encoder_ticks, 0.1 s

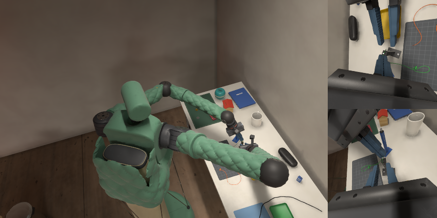R joints 47 122 -97 134 18 12 -130, 350 -581 162, 66 39 -64, 47 -88 -4, 22. L joints 77 -19 -98 90 -108 56 -48, 398 -560 161, -11 -50 -86, -36 82 -44, 0. Torso joints 799. Camera -723 -627 1695, 60 33 -73, 33 -93 -15
2578,3441,947,3573,2250,2180,565,22,2927,1832,933,3077,821,2681,1504,0,799

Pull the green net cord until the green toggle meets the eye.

2582,3427,948,3571,2251,2168,568,22,2927,1832,933,3077,821,2681,1505,1,799
